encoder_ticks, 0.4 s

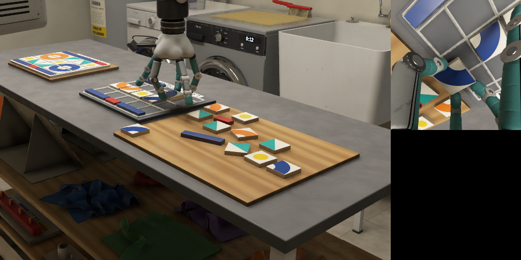R joints 7 53 99 0 28 11, 590 -67 56, 1 0 -100, 95 -31 1, 50, tips 0 -33 147, 103 -34 138, 19 27 147, -20 27 147, -102 -33 138. Torso joints 868. Base. Camera -452 -782 436, 79 49 -36, 53 -85 1
2130,2652,3171,2046,2364,2171,50,0,-33,147,103,-34,138,19,27,147,-20,27,147,-102,-33,138,868,0,0,2048

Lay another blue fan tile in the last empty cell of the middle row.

2107,2658,3173,2051,2355,2190,35,0,-29,146,107,-35,135,18,23,146,-19,24,146,-101,-33,137,868,0,0,2048
